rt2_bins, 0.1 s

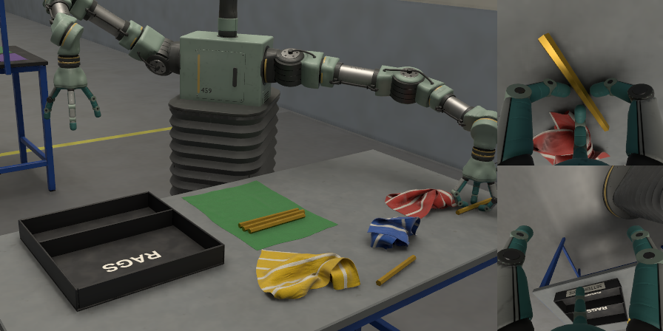R 414 -346 190, 0 0 -100, 0 100 0, 142, tips 0 -82 147, 71 41 147, -71 41 147. L 243 800 0, -1 0 -100, 63 78 -1, 33, tips 0 25 133, 21 -12 133, -21 -12 133. Base. Camera 1883 512 655, -92 -21 -34, -24 97 4

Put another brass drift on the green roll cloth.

0 128 128 128 128 128 128 0 128 128 128 128 128 128 128 128 128 128 128 128 128 128 128 214 128 128 128 128 128 128 128 128 128 128 128 128
